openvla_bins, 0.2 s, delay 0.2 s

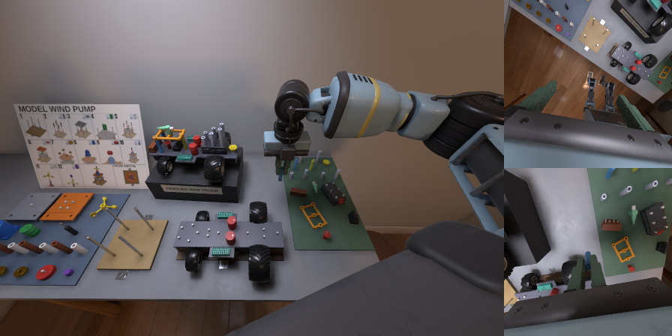R 87 6 526, 1 71 71, 100 -1 0, 10. L -298 -6 107, 0 71 71, 94 -24 24, 110. Base. Head -20 45. Camera 536, 0 -71 -71

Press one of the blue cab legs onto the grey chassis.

97 141 111 128 128 128 0 128 128 128 128 128 128 255 128 128 128 128 128
